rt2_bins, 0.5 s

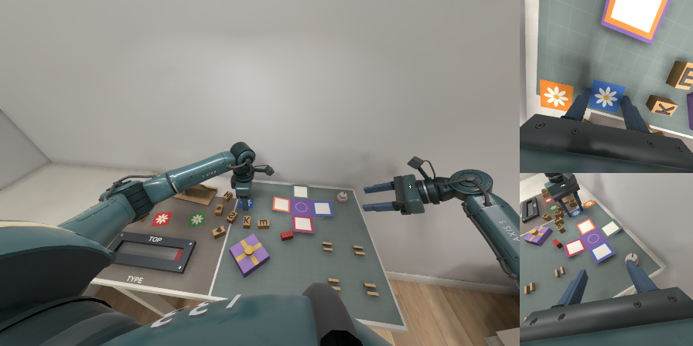R 552 -187 923, 13 78 -62, 99 -16 0, 70. L 499 203 832, 0 0 -100, -96 -27 0, 54. Base. Camera 110 26 1333, 72 23 -65, 30 -95 0

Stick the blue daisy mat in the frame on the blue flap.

0 128 128 128 128 128 128 93 128 128 138 127 128 128 145 128 128 128
